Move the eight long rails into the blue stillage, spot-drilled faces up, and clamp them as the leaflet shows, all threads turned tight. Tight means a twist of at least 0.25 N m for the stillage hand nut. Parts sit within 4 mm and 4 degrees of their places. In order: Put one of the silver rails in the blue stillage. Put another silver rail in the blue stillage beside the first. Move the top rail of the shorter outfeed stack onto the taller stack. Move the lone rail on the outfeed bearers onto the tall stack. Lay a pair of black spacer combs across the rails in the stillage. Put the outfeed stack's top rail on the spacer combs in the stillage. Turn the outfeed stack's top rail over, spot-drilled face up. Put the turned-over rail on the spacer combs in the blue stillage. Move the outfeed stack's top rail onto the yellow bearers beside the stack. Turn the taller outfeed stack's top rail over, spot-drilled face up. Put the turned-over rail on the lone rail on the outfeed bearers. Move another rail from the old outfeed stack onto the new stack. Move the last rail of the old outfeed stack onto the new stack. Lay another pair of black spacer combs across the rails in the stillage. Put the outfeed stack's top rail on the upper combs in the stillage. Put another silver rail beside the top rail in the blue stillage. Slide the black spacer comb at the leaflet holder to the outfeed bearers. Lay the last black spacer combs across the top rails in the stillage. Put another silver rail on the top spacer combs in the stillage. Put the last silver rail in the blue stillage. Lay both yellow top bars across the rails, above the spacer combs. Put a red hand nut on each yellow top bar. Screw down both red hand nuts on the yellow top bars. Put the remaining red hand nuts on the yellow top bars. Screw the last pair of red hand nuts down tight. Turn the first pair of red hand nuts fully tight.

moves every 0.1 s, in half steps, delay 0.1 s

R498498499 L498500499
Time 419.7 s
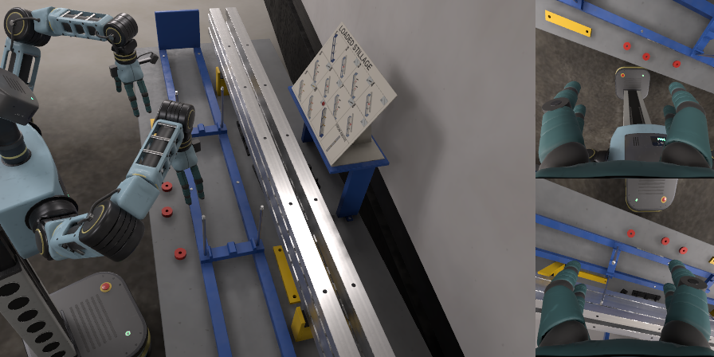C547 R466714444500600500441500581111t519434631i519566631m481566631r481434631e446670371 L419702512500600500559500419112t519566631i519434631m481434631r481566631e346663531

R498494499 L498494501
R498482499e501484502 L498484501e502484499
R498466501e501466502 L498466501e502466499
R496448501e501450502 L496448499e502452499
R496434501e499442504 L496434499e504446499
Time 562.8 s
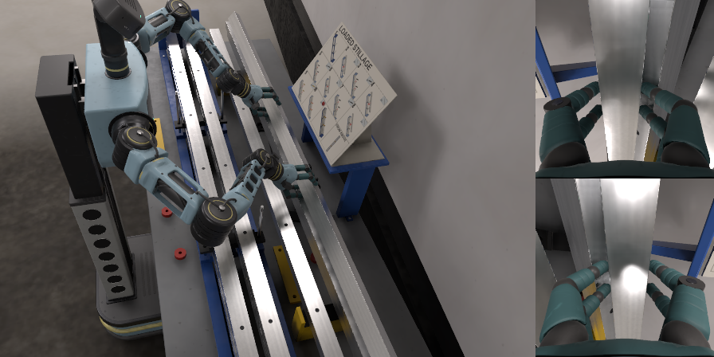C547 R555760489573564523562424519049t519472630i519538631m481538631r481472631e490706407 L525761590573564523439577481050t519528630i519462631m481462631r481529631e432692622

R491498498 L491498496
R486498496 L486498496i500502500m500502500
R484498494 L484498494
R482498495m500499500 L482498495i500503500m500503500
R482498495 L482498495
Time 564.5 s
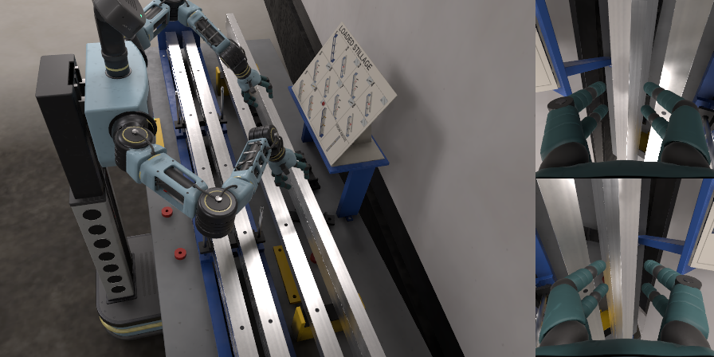C547 R546747486551585515581447525049t519468631i519533631m481533631r481468631e491696406 L515747586551585515419553476049t519532631i519467631m481467631r481532631e428681623

R511498503495500520500t500495500i500504500m500505500r500495500 L510496506495498520500t500505500i500495500m500495500r500506500
R525496507488500539500 L524494510488498539500
R534492511484500554500i500504500 L536492511482498555500
R537492514481500559500t500498500 L540492509479500560500t500502500r500502500
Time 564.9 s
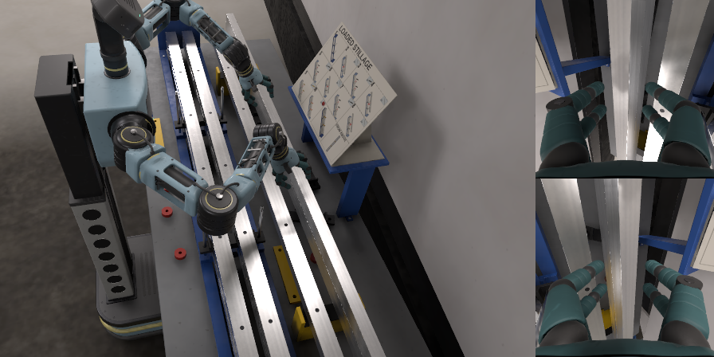C547 R548747486540591512587459526056t519464631i519536631m481536631r481464631e495695412 L517747588539591513413541473056t519536631i519464631m481464631r481536631e434680620

R535490513482500561500 L538492508479500560500
R530490512483500557500r500499500 L531490506482502555500
R519492509489500541500 L519492501486500539500
R510494506494500523500 L510494499492500523500
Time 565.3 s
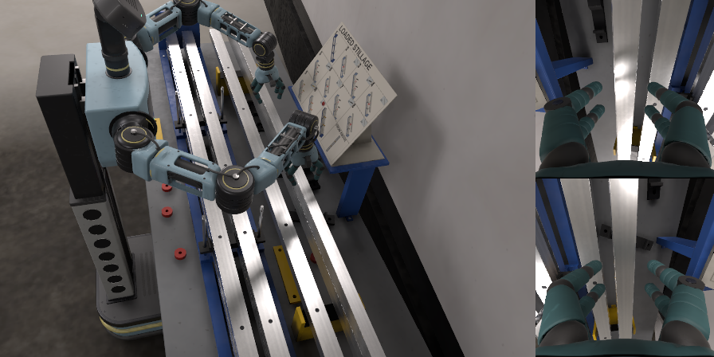C547 R553746488506600502595493529058t519463631i519537631m481537631r481463631e502694429 L523746589506600503405507471059t519538631i519463631m481463631r481537631e448680611

hold
hold
hold
hold
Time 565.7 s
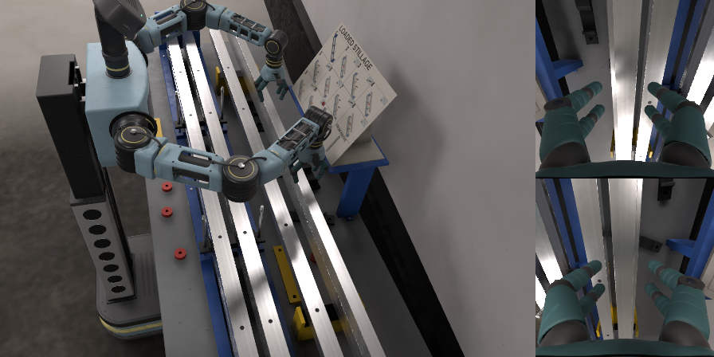C547 R554746489500600500596500529058t519463631i519537631m481537631r481463631e503694431 L524746589500600500404500471059t519538631i519463631m481463631r481537631e450681609

hold
R498500499
R498504499 L498504499
R495528497 L496528499
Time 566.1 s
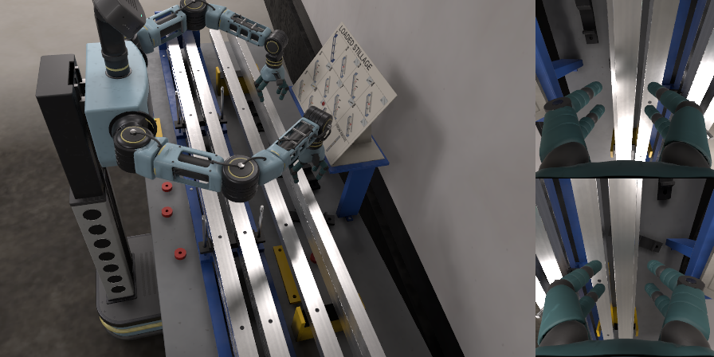C547 R554746489500600500596500529058t519463631i519537631m481537631r481463631e503694431 L524746589500600500404500471059t519538631i519463631m481463631r481537631e450681609

R495554497 L493554498e505516496
R496566499 L494566500
R498558499 L496558499
R498538499 L496538499
